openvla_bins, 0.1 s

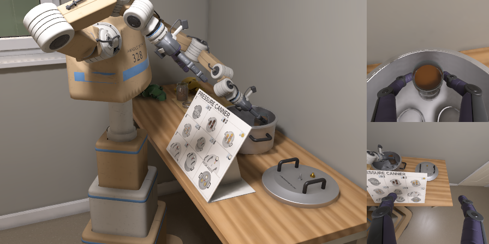R 31 -145 1159, 64 62 46, 34 31 -89, 126, tips 0 -74 146, 0 74 147. L 344 -21 1750, 74 52 44, 24 40 -88, 55, tips 0 36 146, 0 -36 146. Base. Camera 801, 1 -91 -40

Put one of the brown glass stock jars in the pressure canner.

128 128 128 128 128 128 255 128 128 128 128 128 128 128 129 128 128 128 128 81 128 128 128 128 128 128 128 128 128
